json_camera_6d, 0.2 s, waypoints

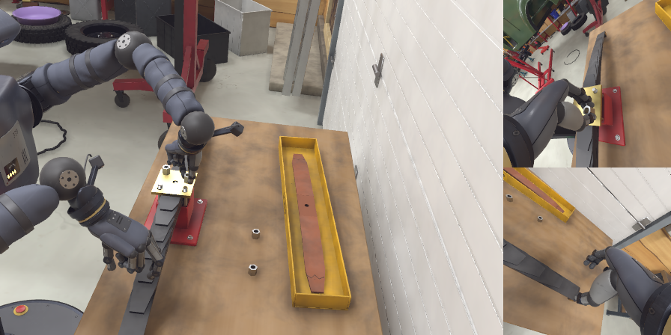R -226 188 965, -9 84 53, 99 12 -4, 61, tips 15 9 125, 24 85 126, 6 85 126, -10 40 66, -22 39 60. L -158 21 1295, -8 84 54, 39 52 -76, 11, tips 15 -33 124, 24 -57 125, 6 -61 125, -10 -43 56, -22 -42 51. Base. Camera 892, 8 -84 -53
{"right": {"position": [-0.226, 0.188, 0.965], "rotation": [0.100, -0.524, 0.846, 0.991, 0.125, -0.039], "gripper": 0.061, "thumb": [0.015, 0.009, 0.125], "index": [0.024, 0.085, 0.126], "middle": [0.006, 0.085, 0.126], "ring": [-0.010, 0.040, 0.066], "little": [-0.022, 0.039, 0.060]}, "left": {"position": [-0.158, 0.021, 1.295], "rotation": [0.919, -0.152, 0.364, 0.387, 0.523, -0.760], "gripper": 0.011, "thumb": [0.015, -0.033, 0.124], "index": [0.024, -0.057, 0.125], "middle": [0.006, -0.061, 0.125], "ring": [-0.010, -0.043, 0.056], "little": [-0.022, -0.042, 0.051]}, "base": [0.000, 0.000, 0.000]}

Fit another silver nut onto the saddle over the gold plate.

{"right": {"position": [-0.226, 0.188, 0.965], "rotation": [0.099, -0.526, 0.845, 0.992, 0.121, -0.041], "gripper": 0.061, "thumb": [0.015, 0.009, 0.125], "index": [0.024, 0.085, 0.126], "middle": [0.006, 0.085, 0.126], "ring": [-0.010, 0.040, 0.066], "little": [-0.021, 0.038, 0.058]}, "left": {"position": [-0.167, 0.030, 1.291], "rotation": [0.830, -0.232, 0.508, 0.551, 0.482, -0.681], "gripper": 0.000, "thumb": [0.015, -0.050, 0.119], "index": [0.022, -0.051, 0.122], "middle": [0.005, -0.051, 0.121], "ring": [-0.010, -0.043, 0.056], "little": [-0.021, -0.040, 0.053]}, "base": [0.000, 0.000, 0.000]}
